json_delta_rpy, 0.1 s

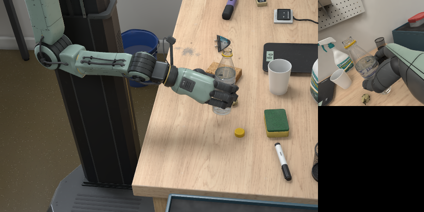R 131 523 135, -59 60 -54, 70 71 3, 50, tips 20 22 148, 27 90 150, 5 94 149, -16 94 145. Camera 1369 639 1153, -73 -19 -66, -17 98 -10

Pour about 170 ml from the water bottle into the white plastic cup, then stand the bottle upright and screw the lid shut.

{"arm": {"position": {"x": -5.5, "y": 14.5, "z": 1.2}, "rotation": {"roll": -2.4, "pitch": -3.6, "yaw": 0.5}, "grip": 0.31}}
